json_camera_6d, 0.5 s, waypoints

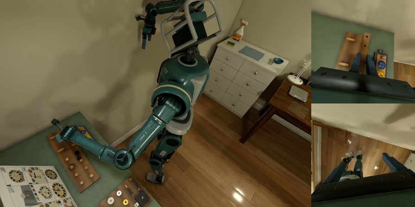R -62 -412 1104, -18 63 75, 29 -70 66, 110. L -519 177 941, -52 17 83, 71 -46 54, 17. Base. Camera 1810, 11 -67 -73
{"right": {"position": [-0.062, -0.412, 1.104], "rotation": [-0.940, -0.337, 0.052, 0.287, -0.698, 0.657], "gripper": 0.110}, "left": {"position": [-0.519, 0.177, 0.941], "rotation": [-0.473, -0.873, -0.118, 0.708, -0.457, 0.539], "gripper": 0.017}, "base": [0.000, 0.000, 0.000]}

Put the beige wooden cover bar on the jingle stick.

{"right": {"position": [-0.062, -0.413, 1.104], "rotation": [-0.942, -0.329, 0.060, 0.286, -0.699, 0.656], "gripper": 0.110}, "left": {"position": [-0.432, 0.170, 0.980], "rotation": [-0.473, -0.873, -0.119, 0.715, -0.459, 0.528], "gripper": 0.009}, "base": [0.000, 0.000, 0.000]}
